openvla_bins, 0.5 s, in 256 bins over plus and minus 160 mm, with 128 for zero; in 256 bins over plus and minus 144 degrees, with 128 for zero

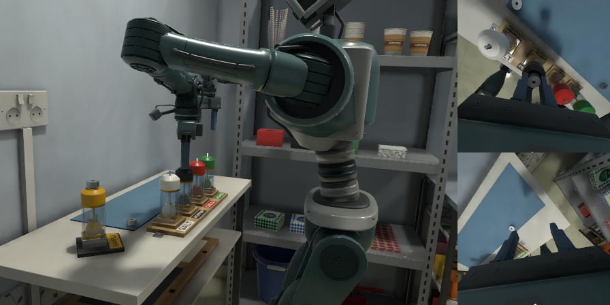R -89 -98 1436, -4 98 17, 72 -9 69, 65. L -122 29 1022, -5 98 17, -16 -18 97, 23. Base. Camera 369, 5 -98 -18

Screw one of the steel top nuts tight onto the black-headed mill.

128 128 128 128 128 128 150 128 128 128 125 180 137 1 128 128 128
